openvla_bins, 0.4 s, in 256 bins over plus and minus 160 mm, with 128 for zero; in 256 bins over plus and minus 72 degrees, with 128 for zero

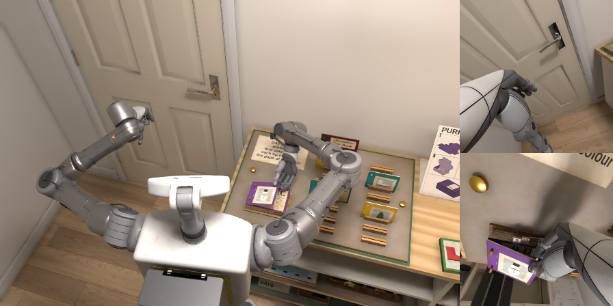R 187 130 1721, -51 77 -37, 37 59 71, 0, tips 18 45 134, 25 58 135, 7 59 135, -11 56 130. L -334 -91 1686, 6 63 78, -15 77 -61, 104, tips 9 10 133, 25 -112 135, 7 -113 135, -11 -113 131. Base. Camera 1523, -6 -63 -78

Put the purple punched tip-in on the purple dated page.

128 128 128 128 128 128 34 125 112 131 129 136 130 128 133 130 128 128 128 128 128 128 128 128 128 255 128 128 128 128 128 128 128 128 128 128 128 128 128 128 128
